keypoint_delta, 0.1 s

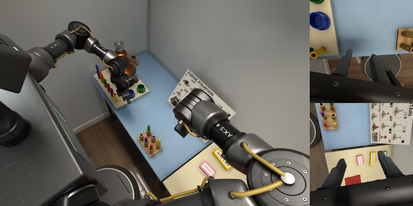R 161 641 315, 17 94 31, 66 -34 67, 68. L -129 916 624, 13 99 4, 33 -1 -95, 38. Base. Camera 1867, 3 83 55, 100 -4 0

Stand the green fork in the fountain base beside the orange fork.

R500500500 L536502457496501496510500500 B500500500
